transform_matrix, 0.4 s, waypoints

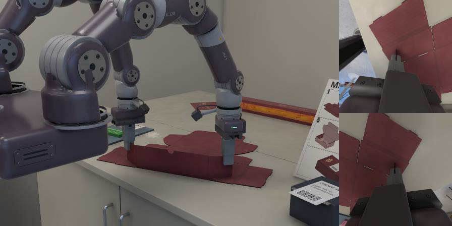R 539 -157 56, 0 -1 -100, -50 -86 0, 2. L 413 139 55, -1 0 -100, 97 -25 -1, 2. Base. Camera -343 -918 486, 64 73 -25, 75 -66 -1
right matrix: 0.863 -0.504 -0.001 0.539 -0.504 -0.863 -0.005 -0.157 0.002 0.005 -1.000 0.056; gripper: 0.002
left matrix: 0.248 0.969 -0.009 0.413 0.969 -0.248 -0.004 0.139 -0.006 -0.008 -1.000 0.055; gripper: 0.002
base: 0.000 0.000 0.000

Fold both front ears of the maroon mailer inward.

right matrix: 0.979 -0.206 0.000 0.525 -0.206 -0.979 0.001 -0.137 0.000 -0.001 -1.000 0.053; gripper: 0.000
left matrix: 0.661 0.750 -0.004 0.435 0.750 -0.661 0.002 0.134 -0.001 -0.004 -1.000 0.052; gripper: 0.000
